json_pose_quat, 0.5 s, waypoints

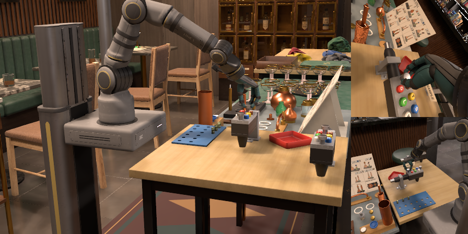R 516 116 139, -1 -1 -100, 78 63 -2, 14, tips 13 25 104, 20 52 105, 5 53 106. Base. Camera 857 -1341 488, -38 89 -25, 92 38 -3
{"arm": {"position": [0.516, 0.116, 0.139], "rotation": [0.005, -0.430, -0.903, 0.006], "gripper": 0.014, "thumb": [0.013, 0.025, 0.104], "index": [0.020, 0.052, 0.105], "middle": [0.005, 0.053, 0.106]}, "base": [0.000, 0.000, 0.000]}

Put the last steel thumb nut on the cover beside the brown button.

{"arm": {"position": [0.517, 0.117, 0.139], "rotation": [0.001, -0.760, -0.650, 0.004], "gripper": 0.000, "thumb": [0.014, 0.036, 0.101], "index": [0.019, 0.047, 0.104], "middle": [0.005, 0.047, 0.103]}}
